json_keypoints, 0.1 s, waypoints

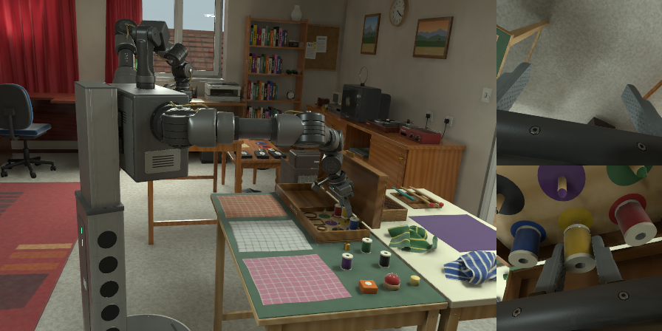R 701 -338 71, 36 -12 -92, 33 94 0, 31. L 356 423 317, 0 0 -100, 0 100 0, 110. Base. Camera -403 -1409 642, 51 82 -27, 86 -51 5
{"right": {"points": [657.5, -323.5, 182.0, 692.6, -362.6, 71.1, 709.4, -314.3, 71.2]}, "left": {"points": [355.8, 422.8, 437.3, 355.7, 487.8, 317.3, 355.8, 357.8, 317.3]}, "base": [0.0, 0.0, 0.000]}

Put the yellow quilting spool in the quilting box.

{"right": {"points": [657.4, -323.8, 175.8, 693.9, -359.9, 65.0, 708.4, -317.0, 65.1]}, "left": {"points": [356.4, 422.4, 436.9, 356.4, 487.3, 316.9, 356.4, 357.3, 316.9]}, "base": [0.2, 0.0, 0.000]}
